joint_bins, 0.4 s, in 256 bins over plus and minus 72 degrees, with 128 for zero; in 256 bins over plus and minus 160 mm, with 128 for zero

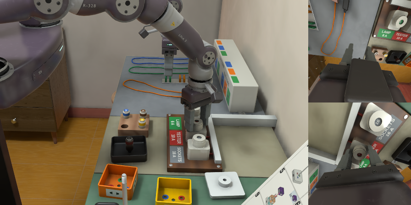R joints -25 74 10 49 0 46 -102, 551 34 74, 1 0 -100, -80 -60 0, 50. L joints 8 34 30 88 0 28 -8, 461 242 156, -1 -1 -100, 0 -100 1, 39. Torso joints 810. Base. Camera 453 -812 620, -3 87 -49, 100 4 1

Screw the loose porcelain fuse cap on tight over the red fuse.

128 128 128 128 128 128 127 67 128 128 128 128 128 128 128 107 128 128 128 128
